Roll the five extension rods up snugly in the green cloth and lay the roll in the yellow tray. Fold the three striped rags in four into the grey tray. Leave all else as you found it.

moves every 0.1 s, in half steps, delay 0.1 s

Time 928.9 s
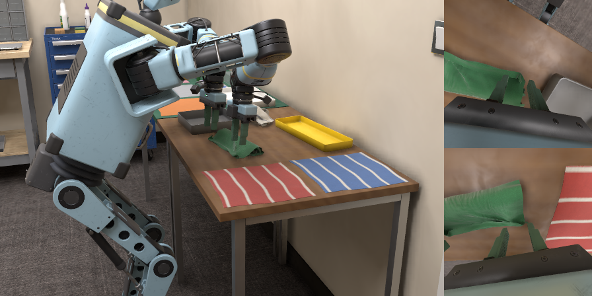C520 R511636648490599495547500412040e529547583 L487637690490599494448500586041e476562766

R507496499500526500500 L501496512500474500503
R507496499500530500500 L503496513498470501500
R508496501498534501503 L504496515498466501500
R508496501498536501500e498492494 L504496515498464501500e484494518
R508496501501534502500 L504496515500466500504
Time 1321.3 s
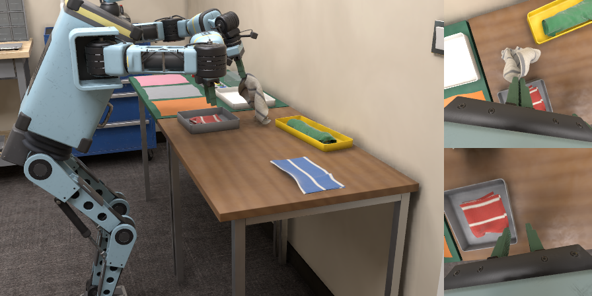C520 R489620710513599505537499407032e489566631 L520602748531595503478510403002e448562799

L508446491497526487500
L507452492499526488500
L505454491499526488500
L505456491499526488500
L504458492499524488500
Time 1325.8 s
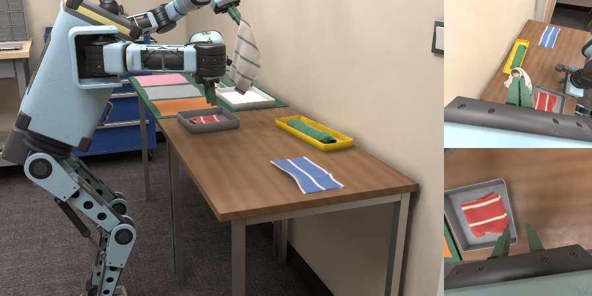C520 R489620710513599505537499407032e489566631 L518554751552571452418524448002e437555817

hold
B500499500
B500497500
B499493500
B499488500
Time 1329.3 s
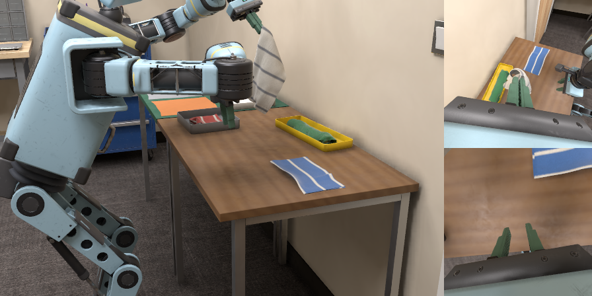C520 R504620642513599505538499407032e504566563 L532554683552571452419524447002e451555749

hold
hold
R500500497501504502500 L498500501503502498500
R501498494504508505503 L497500502508504497500
R501498494505512506500 L497500502511506494500
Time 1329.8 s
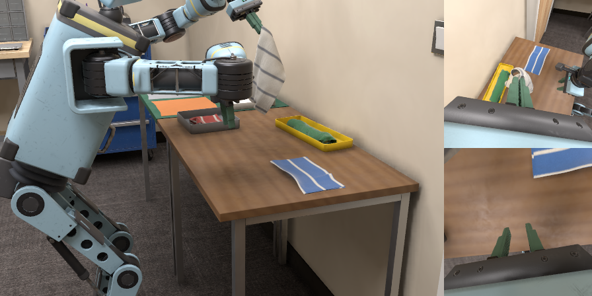C520 R504620641512599505535501406035e504566561 L532554684552571453418527449002e450554749

R501498492506516508500 L497500502514510492500
R501496489507518509500 L494502505517510492500
R503494488509520511500 L492502506518512491500
R501494489510520513500 L494500505520512490500
R503494490510522513500 L495500507520512490500
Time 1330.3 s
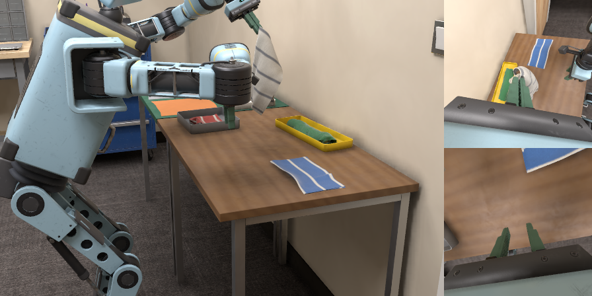C520 R504619639504599511518510402035e502568555 L531554685554574459417540462002e450553749

R503494490509522511500 L494500505520512490500
R503496490509522511500 L495500507518512491500
R503494490509520511500 L495500507518510491500
R503494490509520511500 L494500505520510490500
R502492493509522511500 L494500505520512490500
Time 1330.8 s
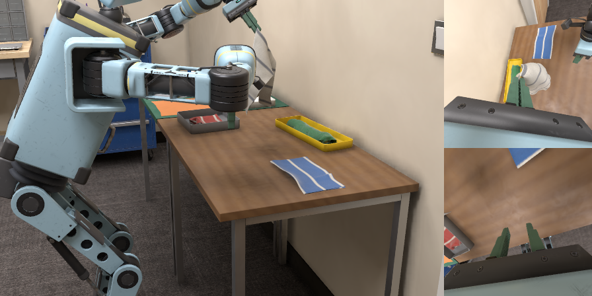C520 R505617636497598519497519402035e500569549 L529554686557575467418553479002e449551750

R502492493510522513503 L494500505519512488500
R502494493510522513500 L494500505517512489500
R503494495509520511500 L494500505518512491500
R503492495509520511500 L495500507520512490500
R502492496509520511500 L497500505520512490500
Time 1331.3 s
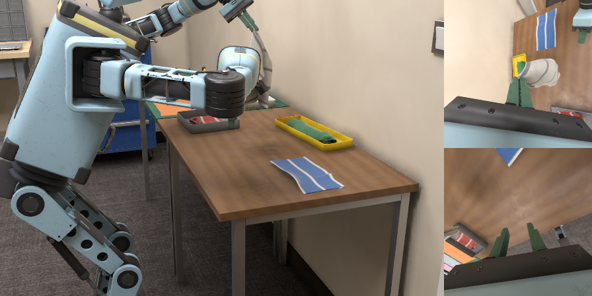C520 R506615634491595529476526407038e498571543 L527554688561575473422563498002e447550751

R502492496509522511500 L495500504520512490500
R503490498509522511500 L492500503518510491500
R502490499510522513500 L494500505518510491500
R503490500509520511500 L495500507520512490500
R501492502509520511500e492496483 L495500507520512490500
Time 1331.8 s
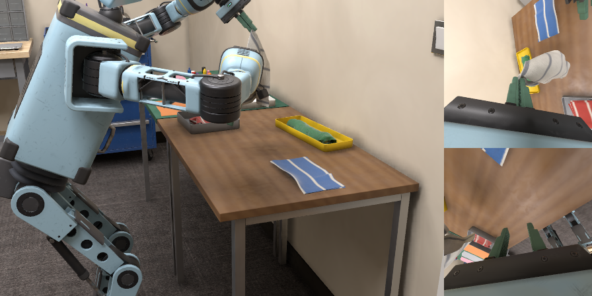C520 R507613634487591539455530416038e495572538 L526554689565573480429568518002e446548753

R501492502509522511500 L495498507518512491500
R501490502510520513500 L494498505518512491500
R502488503513518513500 L494498505518510491500
R504488505514516514500 L494502505521510494500
R502490506515514513500 L494502505523510497500
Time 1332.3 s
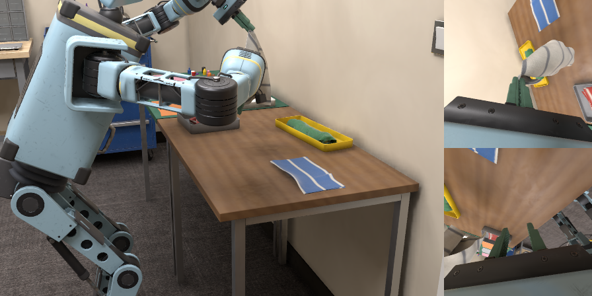C520 R507610635485585550437531429038e493573534 L524554691569571486437568537002e444547754

R501488504515514513500 L494500505523510497500
R501488504515516513500 L494500505523508497500
R502486506517516515500 L492500506523508497500
R502486506517516515500 L492500506522510498500
R504486505514516514500 L495500507522510498500
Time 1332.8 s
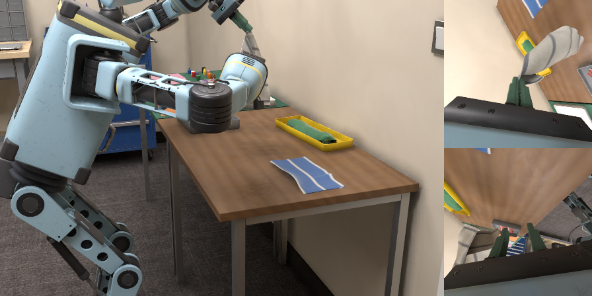C520 R508607636483574565424531443038e490575529 L523554692570572495443560556002e444544753

R502486506514514514500 L495500507523508497500
R504486505515514513500 L492500506523508497500
R504486505515516513500 L492500506523510497500
R502486506515516513500 L492500506522510498500
R503484508515516513500 L494500505522508498500
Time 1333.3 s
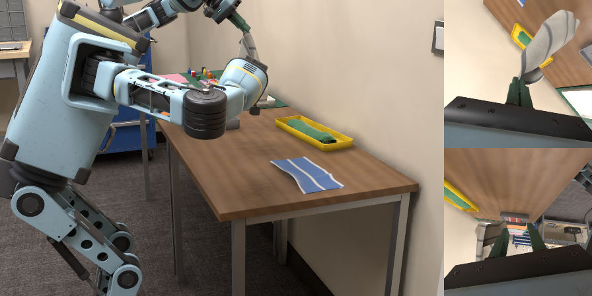C520 R508603637484563576413527459038e486577525 L521554694571570504449548572002e443541753

R505484506517514515500 L494500505523508497500
R505484506517514515500 L494500505523510497500
R505484506515516513500 L493500508523510497500
R503482508515516513500 L493500508522508498500
R503482508515514513500 L494500505522508498500
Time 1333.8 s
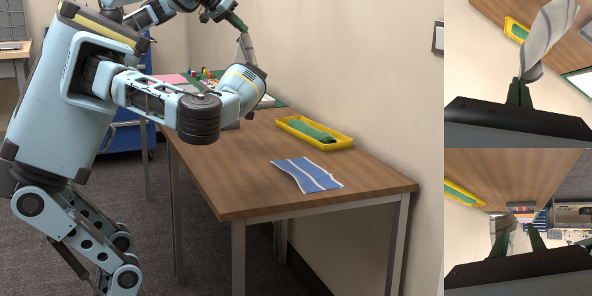C520 R510598639488549587405520475038e483579522 L519554695573567512457532584002e442539753

R505484506514514514500 L494500505523510497500
R506484508515516516500 L494500505523510497500
R505484509517516515500 L494500505523508497500e494486499
R505482509515516513500 L494500505522508498500e491484502
R505482509515514513500 L494498505522510498500
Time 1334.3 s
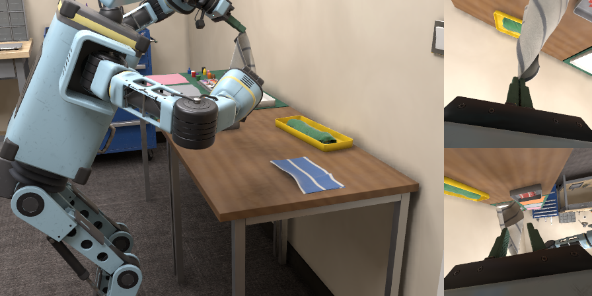C520 R511594641495535594401509491038e481581520 L517554697576562519465514593002e441536753

R505484509514514512500 L495500507522508498500
R505484509511512511500 L495500507519506498500
R502488506510510510500 L495500504514506499500
R502492503508506507500 L497498502509504498500
R501496502 L498500501504502499500
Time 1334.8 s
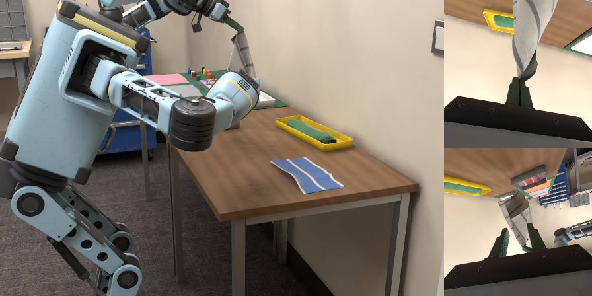C520 R512590643501525597400500502038e480582519 L516554698578558523471501596002e439535753

R501498502500502500500
hold
hold
hold
hold
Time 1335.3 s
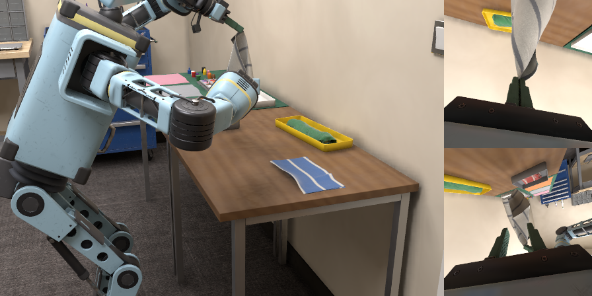C520 R512590643502524597400500502038e480581519 L516554698578557524471500596002e439534753

hold
hold
hold
hold
hold
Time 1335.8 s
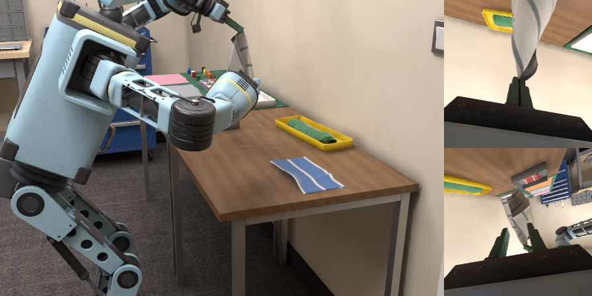C520 R512590643502524597400500502038e480581519 L516554698578558524471500596002e439535753

hold
hold
hold
hold
hold
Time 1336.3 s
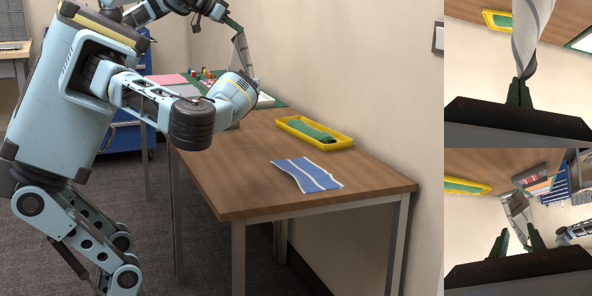C520 R512590643502525597400500502038e480581519 L516554698578558524471500596002e439535753

hold
hold
hold
hold
hold
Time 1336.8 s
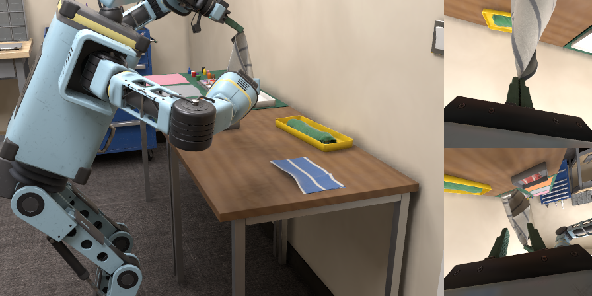C520 R512590643502525597400500502038e480581519 L516554698578558524471500596002e439535753

hold
hold
hold
hold
hold
hold
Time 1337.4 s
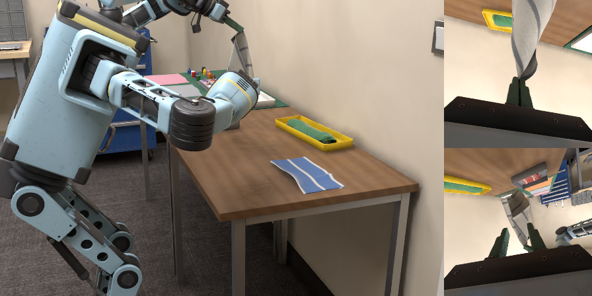C520 R512590643502524597400500502038e480581519 L516554698578558524471500596002e439535753

hold
hold
hold
R503502500500496500500 L499500498502504499500
R504502502500494500500 L496500498503510500500
R508502504500490500500 L494500499501514502500
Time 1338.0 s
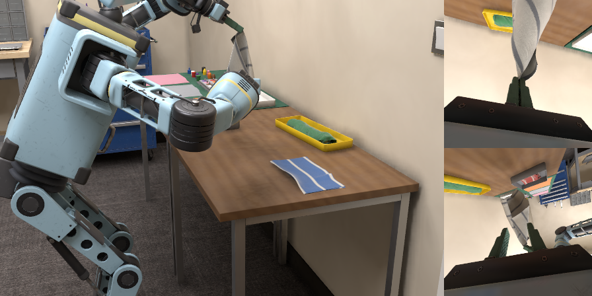C520 R512590644500524597400500500038e481582520 L516554698579557522474499597002e439535754

R509502508500488500500 L493498501500516500500
R512504509500486500500 L491500502500520500500
R512504509497484500500e520508525 L490500500503522500500
R511502511497482500500e522506528 L490500500503524500500
R510500513499482498500e522508531 L489500499501524502500
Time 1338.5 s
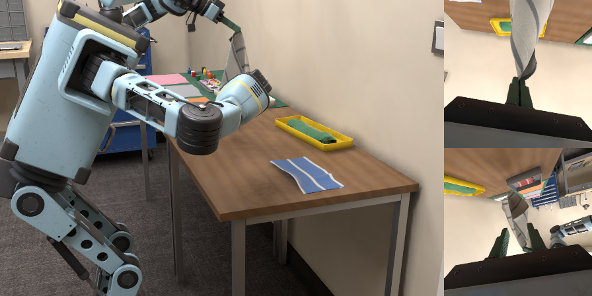C520 R515591646487526596401500486038e485586526 L513554698582557508492498600002e433538760

R510502513500482500500 L489500499501524502500
R510502513498482501500 L489500499501522502500
R510502513497484500500 L489500499500522500500
R510500513499484498497 L488500497500524500500
R508502514500482500500 L486500498501524502500
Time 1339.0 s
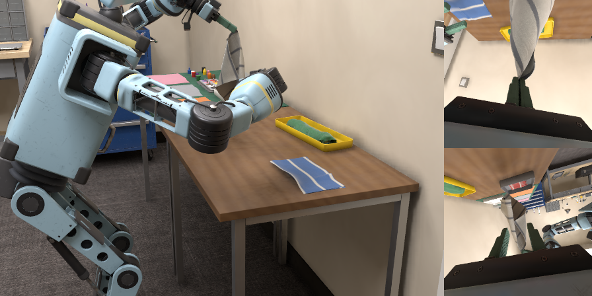C520 R518591649472527592404500470038e491588535 L510554697581558490513498599002e427542766

R510502515500482500500 L486500498503524500500
R510500515497484500500 L489500499503522500500
R508500517497484500500 L488500497501522502500
R508500517499482498500 L486500498501524502500
R506502518499482498500 L486500498501524502500
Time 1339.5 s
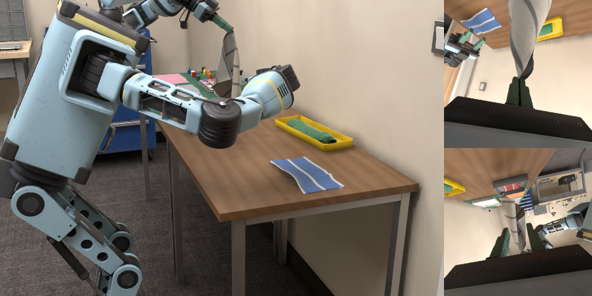C520 R520591653457528586411500455035e496589547 L506554697576559475534496594002e422545770

R506500521499482498500 L486500498502522499500
R506500523499484498500 L485500497503522500500
R506498523499484498500 L485500497501524502500
R506498523497482500497 L486500498501524502500
R503500526498482501500 L486500498501524502500
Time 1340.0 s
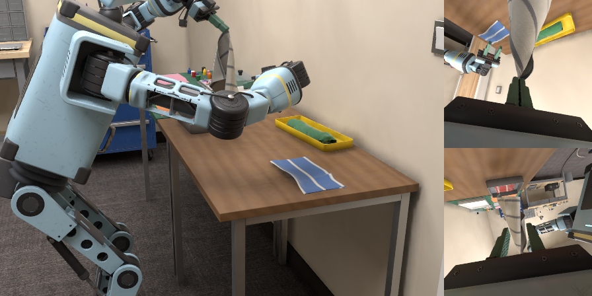C520 R521591659444529577419500441035e501587561 L503554696569560460553495584002e418549773

R503498526500484500500 L484500500503522500500
R504500525499486498500 L485500497503520500500e489504506
R503498523499486498500 L486502495501520502500e495508504
R502498519499488498500 L489500493501516502500e522538498
R501498514499492498500 L493500498500510500500
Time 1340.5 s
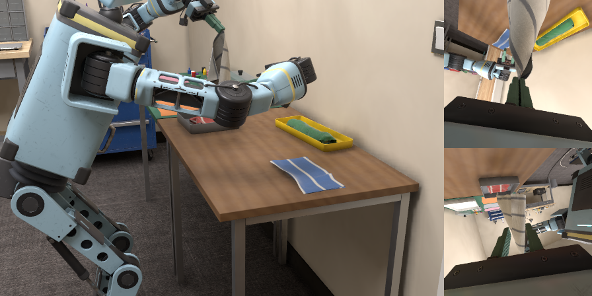C520 R522591666434530569428500430032e503584575 L499553695560561449568494573002e418553773

Re501496514 L497502502e532562492
hold
L501502502
hold
hold
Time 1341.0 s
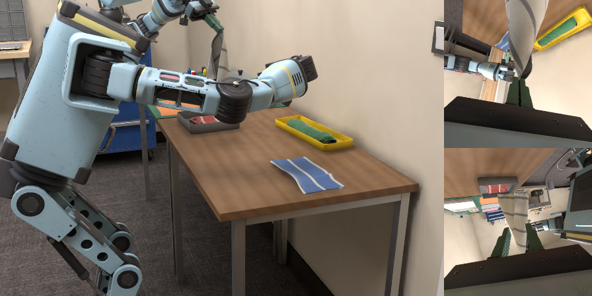C520 R522591666433531567429500429032e503583577 L498554695559561448569494572002e422561772

hold
hold
hold
hold
hold
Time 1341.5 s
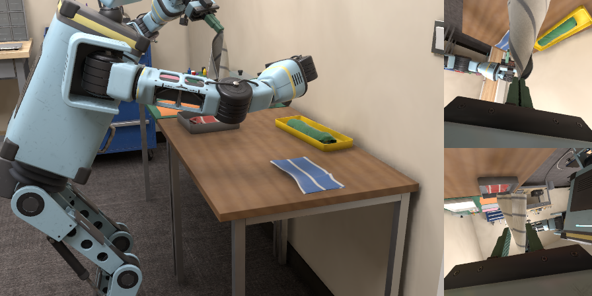C520 R522591666433531567429500430032e503583577 L498554695559561448569494572002e422561772

hold
hold
hold
hold
hold
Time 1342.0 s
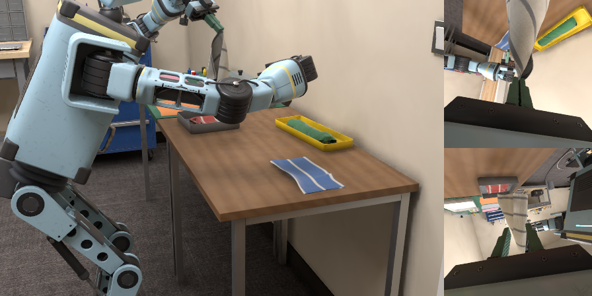C520 R522591666433531568429500430032e503583577 L498554695559561448569494572002e422561772

hold
hold
hold
hold
hold
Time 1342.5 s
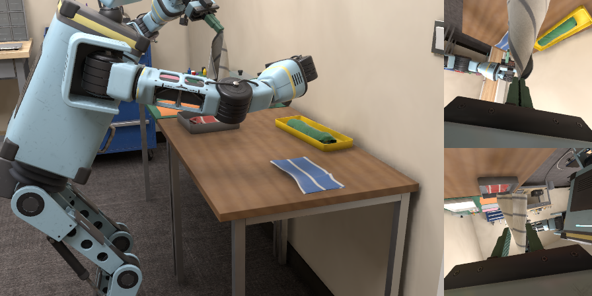C520 R522591666433531568429500430032e503583577 L498554695559561448569494572002e422561772

hold
hold
hold
hold
hold
